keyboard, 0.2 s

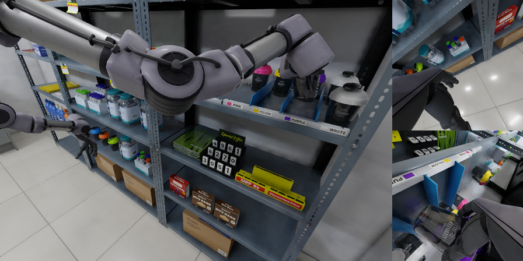R 364 119 610, 84 14 52, -54 26 80, 79, tips 16 1 126, 25 92 126, 5 98 125, -15 95 122, -37 89 109. L -620 671 828, -26 87 -42, -29 -49 -82, 96, tips 15 12 123, 26 -105 124, 5 -106 125, -16 -106 122, -40 -102 103. Base. Camera 1529, 2 50 87, 100 -3 0

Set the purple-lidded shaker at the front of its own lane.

R> d12 f24 s8 i6 e5 j8 x15
